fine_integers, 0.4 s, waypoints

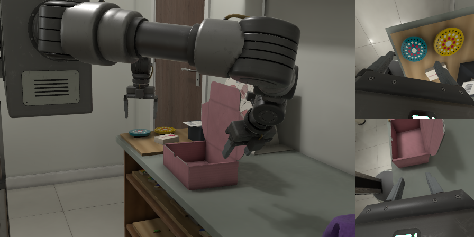R 509 -181 942, 4 68 -73, 100 -3 2, 56. L 471 518 901, -1 -1 -100, 90 -43 -1, 107. Camera -58 -1097 1264, 39 90 -22, 92 -39 2
50948,-18122,94212,-18106,-17757,-7351,5609,47149,51763,90051,26533,16820,-190,10676

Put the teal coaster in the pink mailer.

51121,-18405,94207,-18280,-17081,-7565,5609,46942,52257,86839,26560,16861,-85,10676
